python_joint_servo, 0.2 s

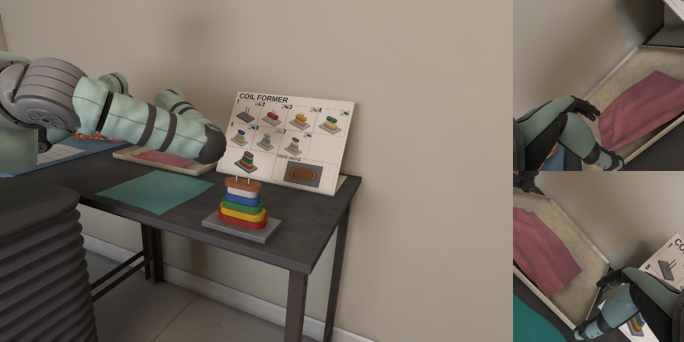R joints 61 47 -45 107 65 -100 90, 581 -153 85, 4 0 -100, 100 0 4, 69, tips 13 -1 105, 18 80 105, 3 80 105. L joints 56 12 -22 98 52 -130 89, 584 69 110, 1 0 -100, -99 -11 -1, 70, tips 13 2 104, 18 -81 105, 3 -81 105. Torso joints 187. Base. Camera -290 -825 407, 85 41 -34, 45 -89 3
right.servo_j([1.060, 0.827, -0.782, 1.860, 1.138, -1.738, 1.579])
right.gripper.move(0.069)
right.move_thumb(0.013, -0.001, 0.105)
right.move_index(0.018, 0.080, 0.105)
right.move_middle(0.003, 0.080, 0.105)
left.servo_j([0.984, 0.206, -0.380, 1.712, 0.915, -2.277, 1.551])
left.gripper.move(0.070)
left.move_thumb(0.013, 0.002, 0.104)
left.move_index(0.018, -0.081, 0.105)
left.move_middle(0.003, -0.081, 0.105)
torso.move(0.187)
base.move(0.000, 0.000, 0.000)

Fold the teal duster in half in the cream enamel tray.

right.servo_j([0.953, 0.981, -0.739, 2.086, 1.211, -1.791, 1.670])
right.move_middle(0.003, 0.081, 0.105)
left.servo_j([1.009, 0.198, -0.498, 1.818, 1.094, -2.476, 1.804])
left.move_middle(0.004, -0.081, 0.105)
